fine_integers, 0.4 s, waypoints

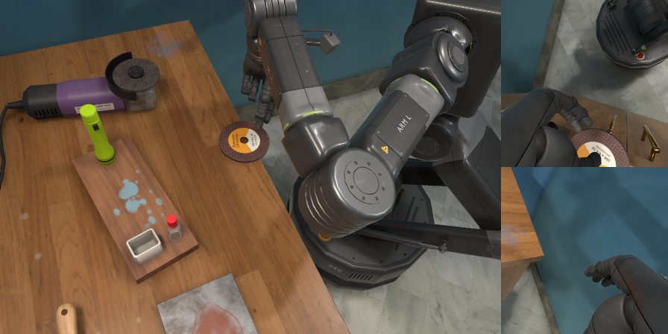R 431 73 214, 0 0 -100, 100 0 0, 96, tips 15 -12 123, 21 106 124, 4 106 125, -13 107 122, -28 104 102. L 301 370 37, -12 55 -82, -18 80 57, 34, tips 15 -24 124, 23 -72 125, 6 -74 125, -10 -40 66, -22 -39 59. Camera 119 846 628, 21 -51 -83, -88 -47 7
43097,7254,21376,-22210,-22218,42,9600,1492,-1201,12307,2112,10563,12425,393,10631,12533,-1256,10666,12163,-2816,10435,10224,30070,37009,3735,3170,-29230,-9109,3355,1539,-2430,12364,2331,-7201,12503,607,-7369,12471,-1001,-4023,6561,-2156,-3908,5877

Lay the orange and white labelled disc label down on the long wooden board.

43110,7242,21357,-22209,-22214,20,9600,1492,-1200,12307,2112,10562,12425,393,10631,12533,-1256,10666,12164,-2816,10434,10224,30429,36725,890,19,-29049,-11897,2674,1577,-3070,12265,2337,-6684,12461,606,-6871,12428,-1011,-4042,6577,-2131,-3931,5917
